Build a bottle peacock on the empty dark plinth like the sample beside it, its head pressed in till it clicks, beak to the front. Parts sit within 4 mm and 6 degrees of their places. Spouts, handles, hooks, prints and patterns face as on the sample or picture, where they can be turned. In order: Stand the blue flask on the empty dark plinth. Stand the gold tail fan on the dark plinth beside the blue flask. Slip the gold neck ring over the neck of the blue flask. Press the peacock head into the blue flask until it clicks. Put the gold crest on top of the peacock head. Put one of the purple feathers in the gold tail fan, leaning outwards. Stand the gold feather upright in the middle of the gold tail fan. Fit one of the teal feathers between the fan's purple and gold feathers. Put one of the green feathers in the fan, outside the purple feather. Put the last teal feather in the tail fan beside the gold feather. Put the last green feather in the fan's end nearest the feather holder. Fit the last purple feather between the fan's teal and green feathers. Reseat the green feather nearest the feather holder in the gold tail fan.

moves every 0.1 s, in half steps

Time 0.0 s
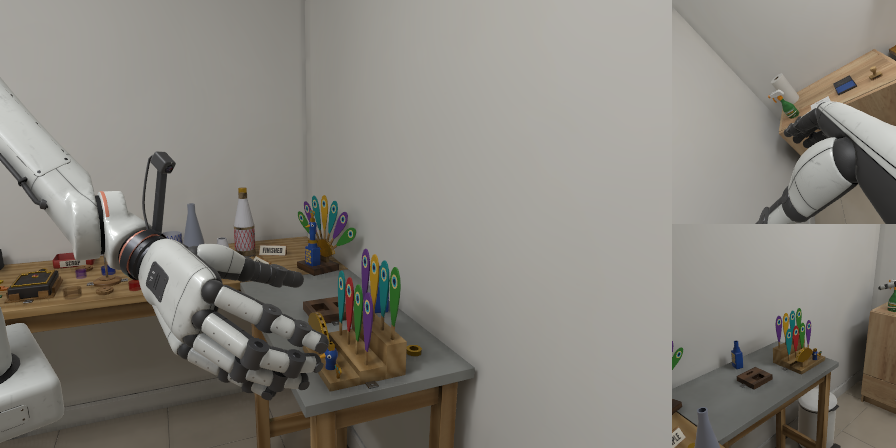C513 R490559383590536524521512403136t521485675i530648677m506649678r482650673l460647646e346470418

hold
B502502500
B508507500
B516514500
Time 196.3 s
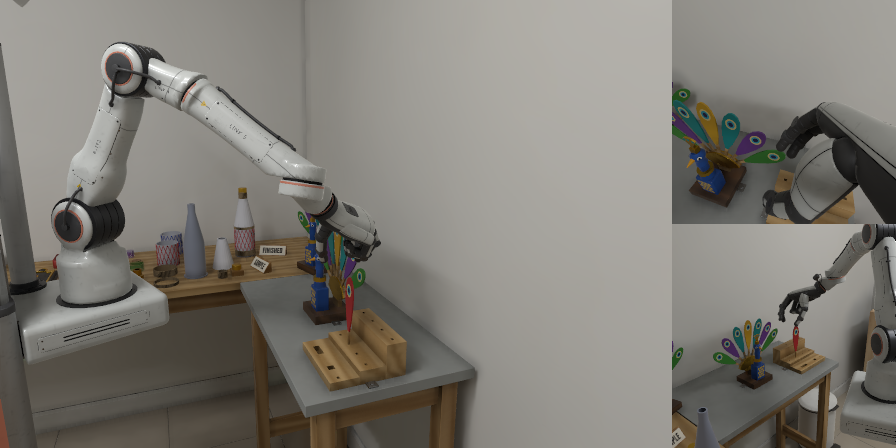C513 R503584525484586549593497535065t521524676i534610678m509610678r486557593l469556585e398479499

hold
hold
hold
hold
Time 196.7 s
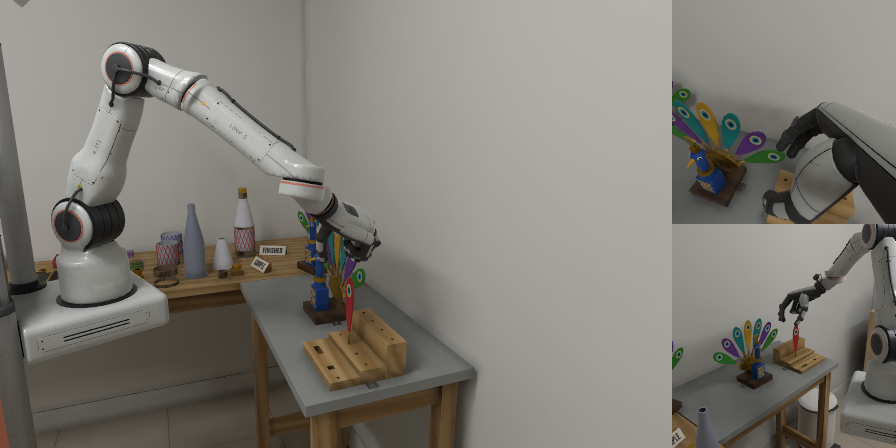C513 R503584525484586549593498535065t521524676i534610678m509610678r486557593l469556585e398479499

hold
hold
hold
hold
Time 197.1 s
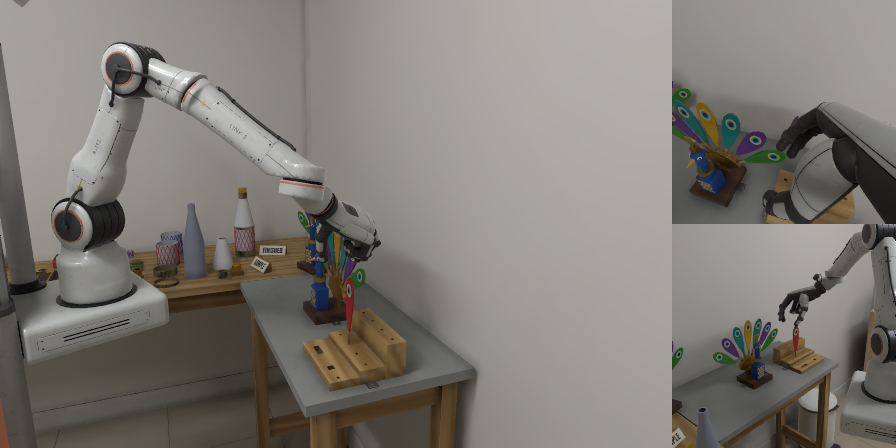C513 R503584525484586549593498535065t521524676i534610678m509610678r486557593l469556585e398479499

done
